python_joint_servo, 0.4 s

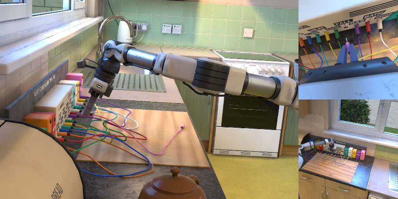R joints -24 100 91 71 97 77 -49, 933 -128 81, 38 0 -92, 1 -100 0, 10. Torso joints 631. Base. Camera 789 1291 456, -4 -97 -22, -100 3 7
arm.servo_j([-0.417, 1.750, 1.585, 1.236, 1.686, 1.352, -0.854])
arm.gripper.move(0.010)
torso.move(0.631)
base.move(0.000, 0.000, 0.000)

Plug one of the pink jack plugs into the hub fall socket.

arm.servo_j([-0.377, 1.738, 1.595, 1.155, 1.690, 1.341, -0.808])
arm.gripper.move(0.000)
